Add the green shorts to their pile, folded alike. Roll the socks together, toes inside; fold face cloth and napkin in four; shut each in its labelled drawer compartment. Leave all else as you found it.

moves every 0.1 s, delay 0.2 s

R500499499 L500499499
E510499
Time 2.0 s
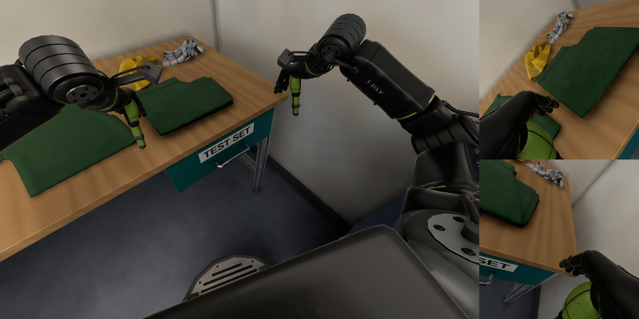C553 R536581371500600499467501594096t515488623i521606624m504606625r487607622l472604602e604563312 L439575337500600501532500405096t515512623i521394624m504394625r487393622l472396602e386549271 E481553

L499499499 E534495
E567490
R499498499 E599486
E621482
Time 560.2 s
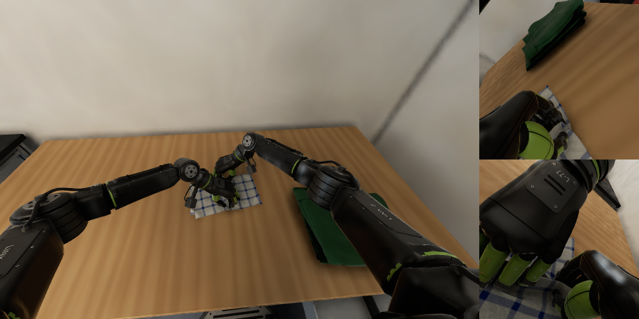C546 R486647365498600500400498492001t517545619i521560623m504563623r488564622l472566610e555583312 L488646340502600501400502492005t517456619i521439623m504435623r487435622l472433609e408581292 E494546

Rm500497500r500497500l500497500 Lt501490496i500509498m500504499r500503500l500503500
Rt501503499i500495499l500497500 Li500509498m500503500r500503500l500503500
Rt501506499i500493499m501497500r500498500 Lt502488495i500511497m500504500
Rt502511496i500490498m501496499 Lt502487494i499511496r500503500l500502500
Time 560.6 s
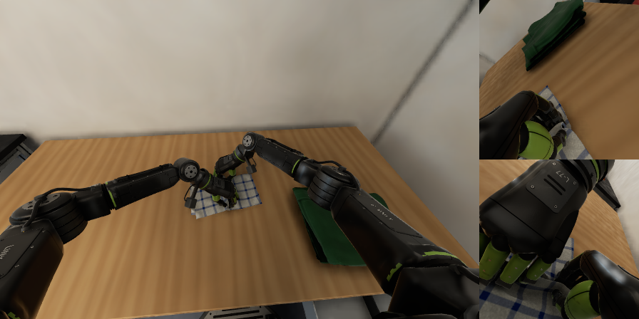C546 R486647365498600500400498492000t516545619i520560623m504560624r488560622l472562610e555583312 L488646340502600501400502492000t516454620i521439624m504439623r487438622l473436609e408581292 E494546

Rt502514494i500489496m500495498r500498500l500498500 Lt502485493i499512496m500504499l500502500
Rt502516492i500487495m500494498r500497500 Lt502484493i499513496m500505499r500502500l500502500
Rt502517492i499486495l500498500 Lt502484492
Lt503483492i500514495m501505498r500502500l500502500
Rm500494498r500499500l501498500 Lt503482492i500515495m501505498r500502500
Rt502517492i500485495r500499500 Lr500502500
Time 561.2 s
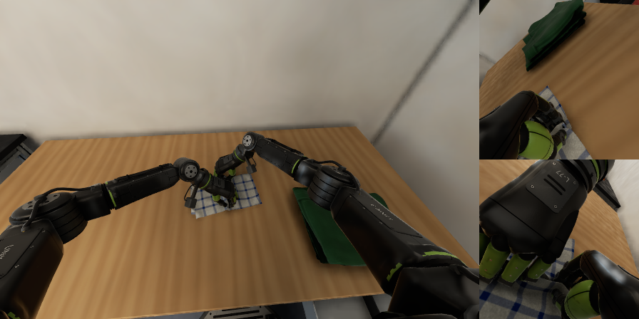C546 R486647365498600500400498492000t516546620i521560625m504558624r488556622l472559610e555583313 L488646340502600501400502492000t516454620i520440624m504441624r487441622l472440609e408581292 E494546

Ri500484494m500493497 Lt502482491m500506498l500501500
Rt502518491r500499500l500499500 Lt502481491i499516495r500502500l500501500
Rm501493497r500498500l500499500 Li499516494
Ri498484494 Li499517494m500507497l500501500
Rr500499500 Lt502480490r500502499l500502500
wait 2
Rt502519491l500499500
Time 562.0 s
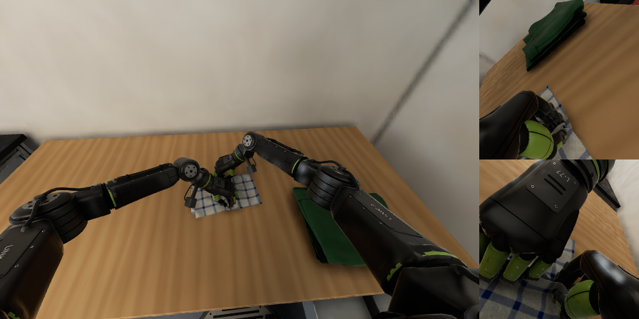C546 R486647365498600500400498492000t516547620i521560625m504557624r488554622l473556610e555583313 L488646340502600501400502492000t516454621i521440625m504442624r487444622l472443609e408581292 E494546

hold
R501498499i499483494 L500500499
R501495499m500492497 L500497499
R501489500501500499500r500499500 L500492499
R501483499t503519490i500482493 L500486499500500501500i500518493r500501500
R501481499t503520490l500499500 L500482498m501506498
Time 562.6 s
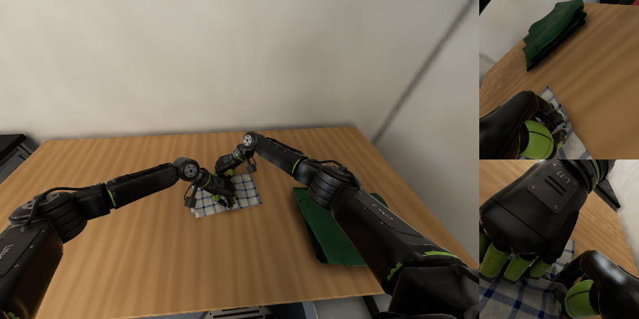C546 R486646365498600500400498492000t516547621i520560626m504557624r488554622l473555610e556583313 L488645340502600501400502492000t516454621i520440625m504442624r487445621l472444609e408581292 E494546

R501480499i499482493 L500481498e497488504
R500480499m501492497 L500481499t503480490r500501500
R501481499r500499500 L500482500
R501481499e502489505 L501482499l500501500
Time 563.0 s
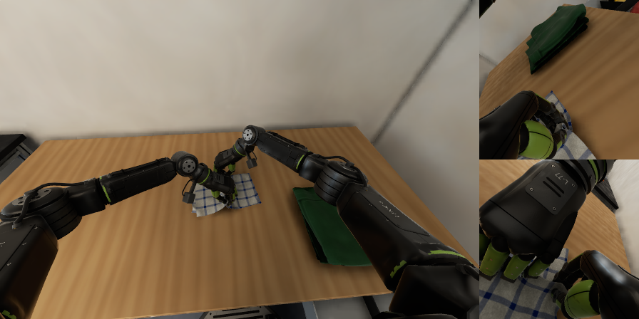C546 R486639365499600500400499492000t517547621i522559626m504557625r488553622l473555610e559580314 L488639339501600501400501492000t516453621i523441625m504444624r487445622l472444609e406577293 E494546

R501481499l500499500 L500481499
R501481499 L500481499m500506497r500501500
R501481499t502520489 L500482498
R502481499 L500482499499499501500
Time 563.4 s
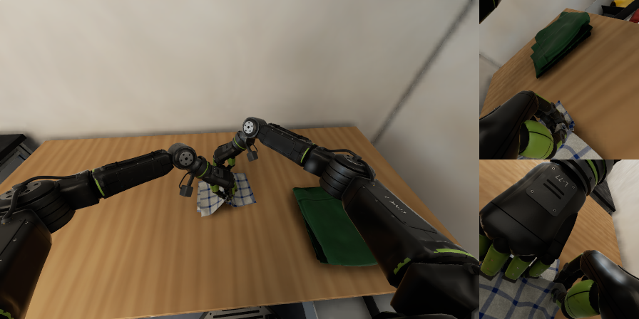C546 R486631365499600500400499492000t516547621i521559626m505556625r488552622l472554610e561576315 L488631339501600501400501492000t516453621i523441625m505444624r487446622l472445609e405573293 E494546

R501481499 L500481499
R501481499 L500481499500500500500
R501481498500499499500 L500482499
R501481499 L500481499
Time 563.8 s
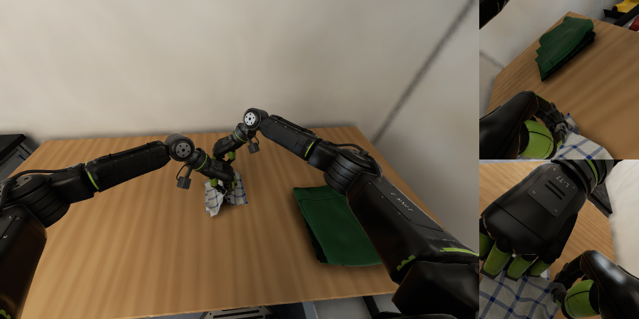C546 R487623365499600500400499492000t516547621i521559626m505556625r488552622l472553609e563573316 L488623339500600500400500491000t516453621i523441625m504444624r487446622l472445609e404569294 E494546

R501481499 L500481498
R501481499 L500481499
R501481499 L500481499e500488503
R501482499 L500482499
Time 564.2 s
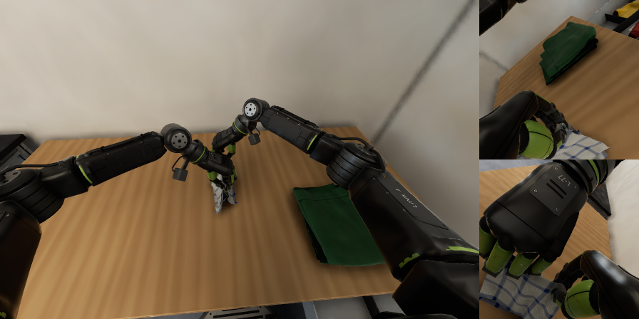C546 R487616365500600500400500491000t516547621i521559626m505556625r488552622l472553609e564569317 L487615339501600500400501492000t516453621i523441625m504444624r487447622l472445609e403566294 E494546

R501481499 L500482499
R501481499e500488502 L500481499
R501481498 L500481499
R501482498 L500482499
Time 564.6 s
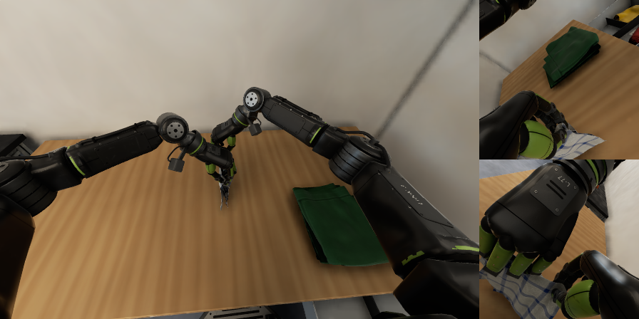C546 R487609365500600500400500491000t516547621i521559626m505556625r488552622l472553609e564566318 L487608339500600500400500492000t516453621i523441625m504444624r487447622l472445609e402561295 E494546

R501484499 L500484498500499501500
R501487499 L500487498
R501491499 L500491499
R501494499 L501494499
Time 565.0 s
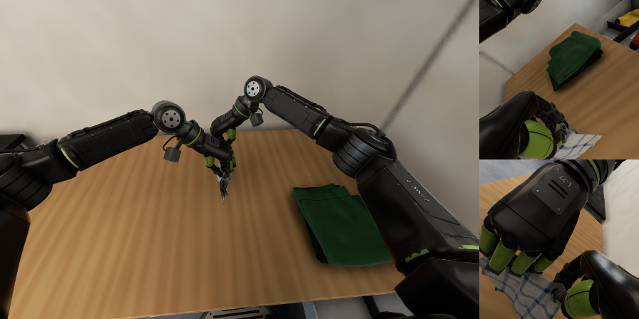C546 R488600365500600500400500491000t516547621i521559626m505556625r488552622l472553609e565561318 L487600339500600500400500491000t516453621i523441625m504444624r487447622l472445609e402558295 E494546

L501497499
R500498499
L500499499
hold
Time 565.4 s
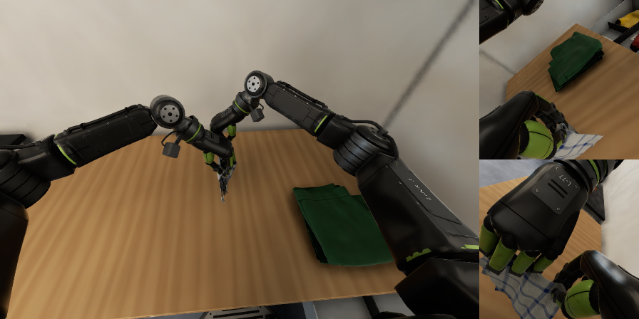C546 R488598365500600500400500491000t516547621i521559626m505556625r488552622l472553609e565560319 L487598339500600500400500491000t516453621i523441625m504444624r487447622l472445609e402557296 E494546

hold
hold
R501499498 L501499498
hold
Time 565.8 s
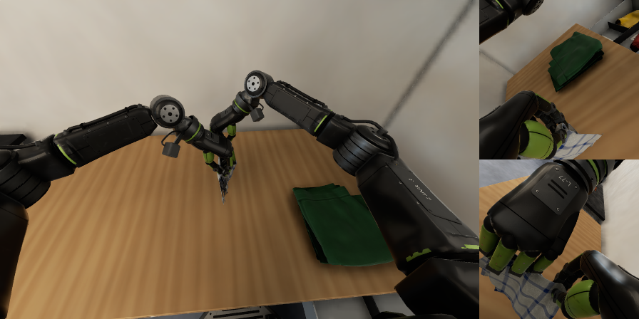C546 R488598365500600500400500491000t516547621i521559626m505556625r488552622l472553609e565560319 L487597339500600500400500491000t516453621i523441625m504444624r487447622l472445609e402557296 E494546

hold
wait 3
R500501498499500500500 L500500498
R499502497 L499501497499500500500
R498504496498500500500 L498501497498500500500
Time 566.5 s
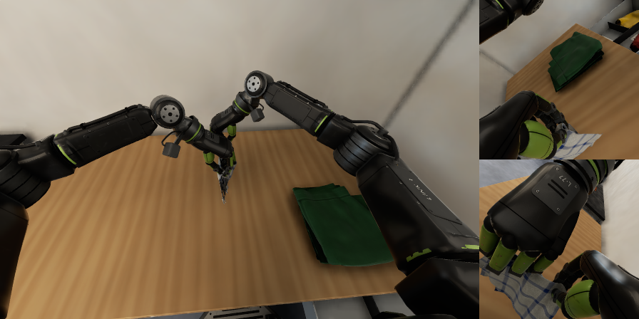C546 R488598365500600500400500491000t516547621i521559626m505556625r488552622l472553609e565560319 L487598339500600500400500491000t516453621i523441625m504444624r487447622l472445609e402557296 E494546

R498506496498500500500 L498501497498500499500
R498507496498500500500 L498502497498500499500
R499506495497500500500 L498502496498500500500
R499506495497500500500 L499502496497500500500
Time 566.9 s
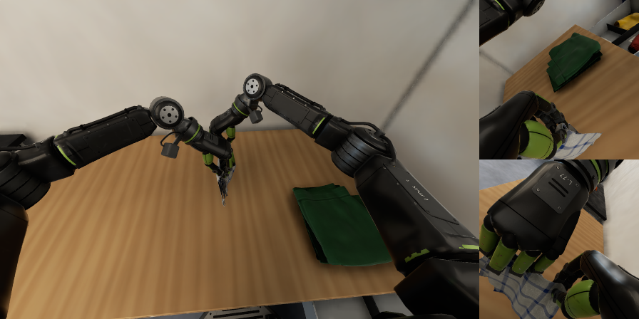C546 R487600364500600498400500491000t516547621i521559626m505556625r488552622l472553609e564562318 L486598338500600498400500491000t516453621i523441625m504444624r487447622l472445609e402557295 E494546

R499506496498500500500 L499502496497500500500
R499507496497500499500 L499502497497500500500
R499507496497500499500 L499502497497500500500
R498507495497500500500 L499503496497500500500
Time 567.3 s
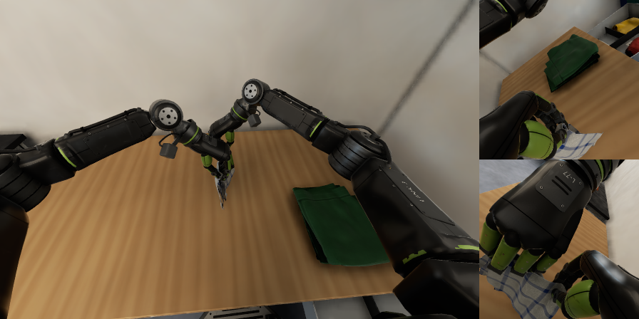C546 R486603362500600494400499491000t516547621i521559626m505556625r488552622l472553609e563563318 L486600337501600493400500491000t516453621i523441625m504444624r487447622l472445609e402558295 E494546

R499506496497500500500 L499503497497500500500
R499506496497500500500 L499502497497500500500
R499507497496500500500 L499502497496500499500
R500507497495500500500 L499503498495500499500
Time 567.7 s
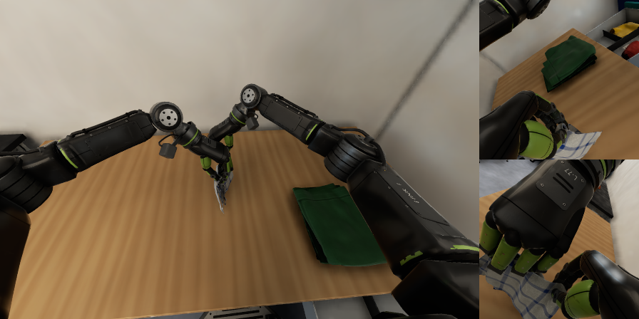C546 R485607361501599489400500491000t516547621i521559626m505556625r488552622l472553609e561565318 L485602336501599489400500491000t516453621i523441625m504444624r487447622l472445609e402560295 E494546

R500506497495500499500 L500504498495500500500
R502507499 L502505499
R504507499 L503506499
R505505499 L505506499
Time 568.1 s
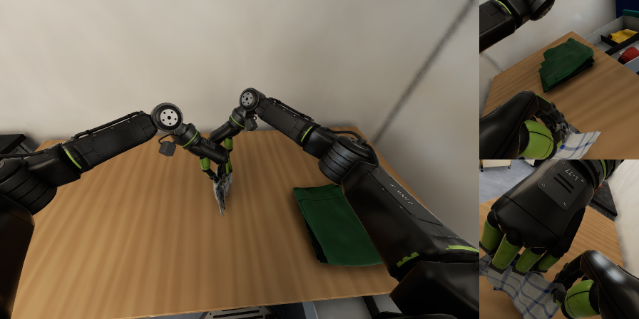C546 R485610360501598482400499491000t516547621i521559626m505556625r488552622l472553609e558566318 L484603335502598482400500491000t516453621i523441625m504444624r487447622l472445609e403561295 E494546

R506504499 L507505499
R507504499 L507504499
R507504500 L507504499
R507504500 L507504499
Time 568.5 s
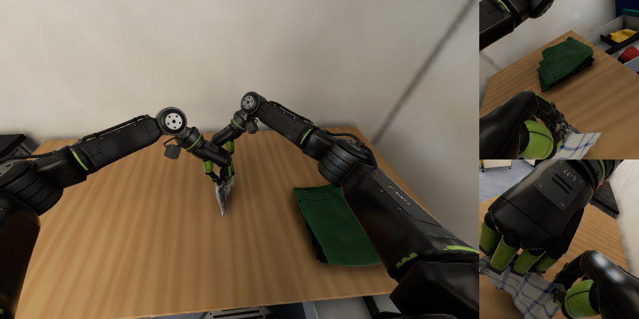C546 R487613360502598481400500491000t516547621i521559626m505556625r488552622l472553609e559568318 L486606335501598481400500491000t516453621i523441625m504444624r487447622l472445609e404563296 E494546

R507504499 L507504499
R507503499 L506504500
R506502499 L505503500e505500503
R505501499 L504501499e504498503
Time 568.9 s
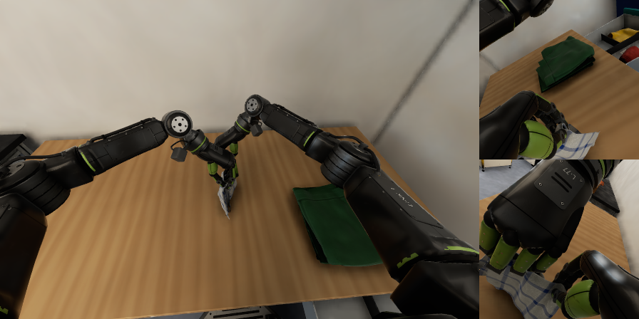C546 R490616360502598481400500491000t516547621i521559626m505556625r488552622l472553609e561569317 L489608335501598481400500491000t516453621i523441625m504444624r487447622l472445609e407564297 E494546

R503500499 L504499499
R502499499
hold
hold
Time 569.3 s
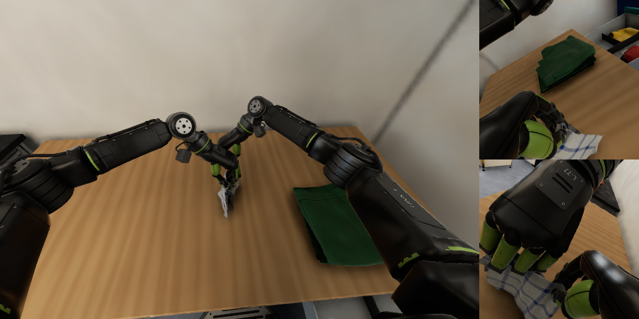C546 R492617360502598481400500491000t516547621i521559626m505556625r488552622l472553609e562570317 L491609336501598481400500491000t516453621i523441625m504444624r487447622l472445609e408564298 E494546

hold
hold
hold
hold
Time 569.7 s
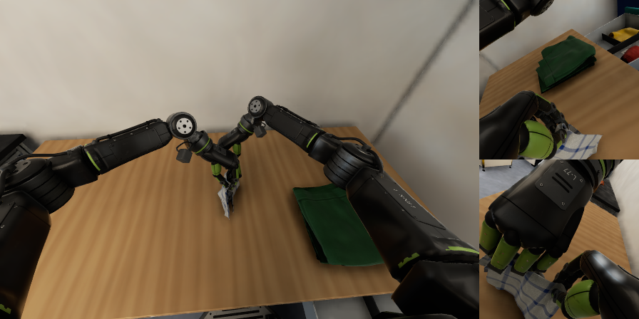C546 R492617360502598481400500491000t516547621i521559626m505556625r488552622l472553609e562570317 L491609336501598481400500491000t516453621i523441625m504444624r487447622l472445609e408564298 E494546

hold
hold
hold
hold
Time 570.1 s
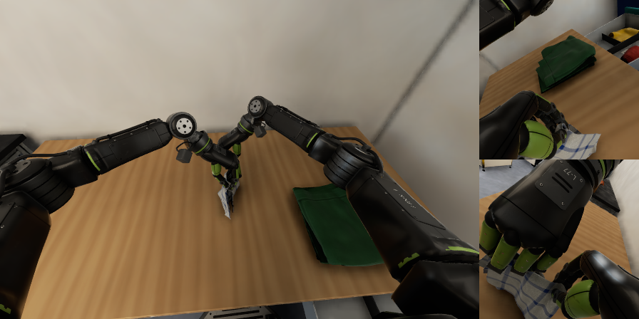C546 R492617360502598481400500491000t516547621i521559626m505556625r488552622l472553609e562570317 L491609336501598481400500491000t516453621i523441625m504444624r487447622l472445609e408564298 E494546

hold
L499498499499501500500
R500499499499502500500 L499497500499502500500
R500499499497503500500 L498495501498503500500
R500499499497504500500e498497501 L496495501497504500500
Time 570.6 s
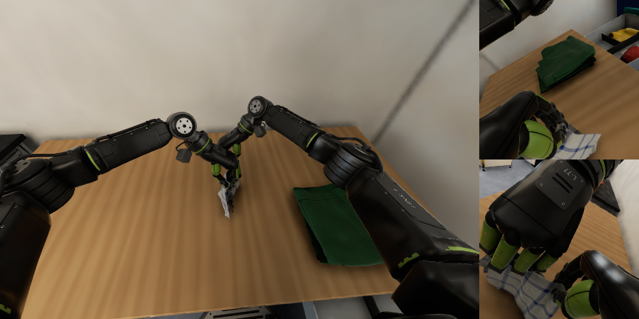C546 R492617360502598481400500491000t516547621i521559626m505556625r488552622l472553609e562570317 L491609336501598481400500491000t516453621i523441625m504444624r487447622l472445609e408564298 E494546

R500499499498505500500 L495496500498505500500
R500498499499506500500 L495498499499505500500
R499499498500505500500 L495500498500505500500
R499500498502505500500 L495502498501505500500
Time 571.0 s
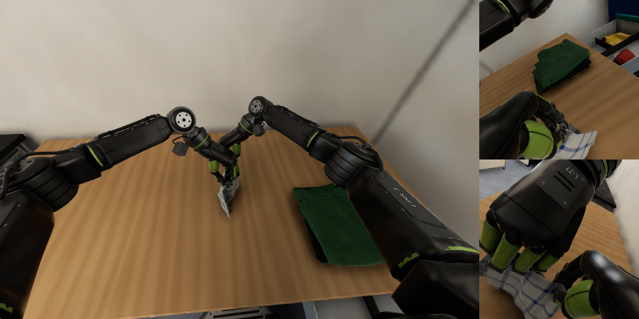C546 R492616361500597477400500498000t516547621i521559626m505556625r488552622l472553609e563569317 L489608336500597477400500497000t516453621i523441625m504444624r487447622l472445609e410563299 E494546

R499501498502505500500 L494503498502505500500
R499501498502505500500 L494504498502505500500
R499501498502504500500 L495504498502505500500
R499501499502504500500 L495503498502505500500
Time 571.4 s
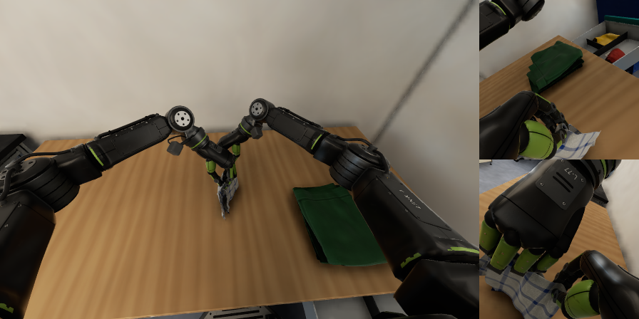C546 R491617360499598479400500505000t516547621i521559626m505556625r488552622l472553609e566570316 L487609336499598479400500505000t516453621i523441625m504444624r487447622l472445609e409564299 E494546

R498501498502505500500 L494503498502504499500
R498501498503505500500 L494504498502504499500
R499501498503504500500 L495504498502504500500
R499501498502503500500 L495504499502504500500
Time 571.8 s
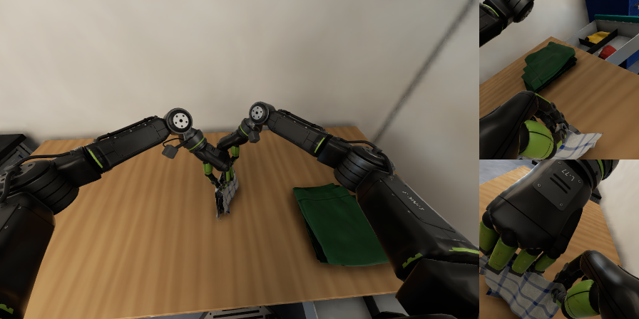C546 R490618360498598481401500512000t516547621i521559626m505556625r488552622l472553609e569571316 L484611336498598482401500512000t516453621i523441625m504444624r487447622l472445609e409565298 E494546

R499501499502503500500 L496503499502504500500
R499501499502503500500 L496502499502503500500
R500501499501503500500 L497502498
L498501498501501500500
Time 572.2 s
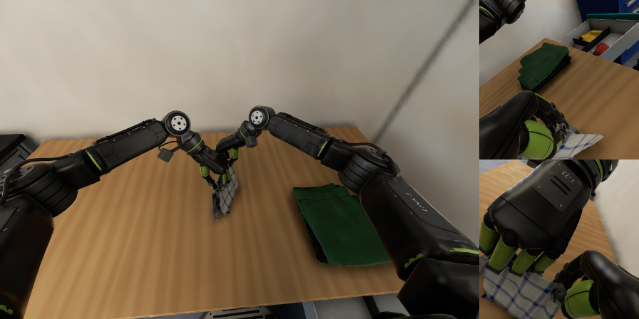C546 R489619360497599485402499518000t516547621i521559626m505556625r488552622l472553609e571572315 L482613336497599485402500519000t516453621i523441625m504444624r487447622l472445609e408566297 E494546

R500499499
hold
hold
hold
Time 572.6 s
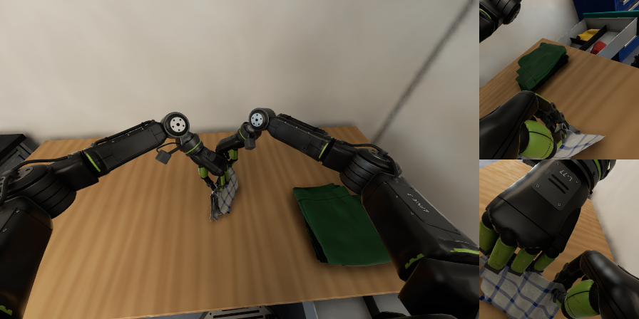C546 R489619360496599486402499520000t516547621i521559626m505556625r488552622l472553609e572572315 L481614336497599486402500520000t516453621i523441625m504444624r487447622l472445609e407567297 E494546

R500500499 L501498499499500500500
R501501500498498500500 L502498500498499500500
R502503500497497500500 L504498501497497501500
R501504501496497501500 L504498502496496501500
R501505501496497501500 L504498502496497501500
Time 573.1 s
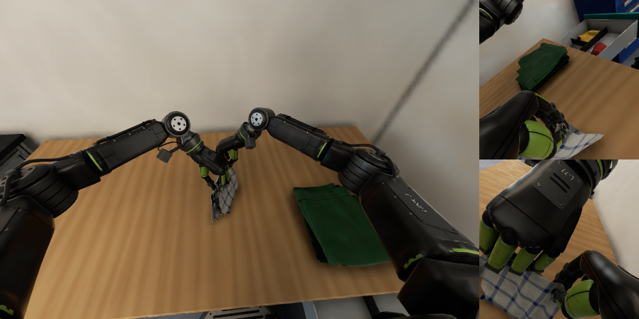C546 R489620360497599485402500519000t516547621i521559626m505556625r488552622l472553609e571572315 L481614336497599485402500520000t516453621i523441625m504444624r487447622l472445609e408567297 E494546

R501506500496497500500 L505499502496497501500
R502506500497497500500 L505500502497497500500
R502505500498497500500 L504500501498497500500
R502504499498498500500 L503500501498498500500
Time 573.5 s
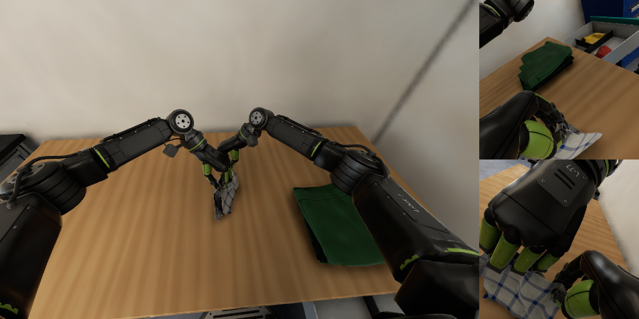C546 R489623361497597478401500514000t516547621i521559626m505556625r488552622l472553609e567574315 L484614337497597478401500514000t516453621i523441625m504444624r487447622l472445609e411566299 E494546

R501503499498498500500 L503501501498498500500
R501502500
R501501500 L501500500
R501500499500500500500
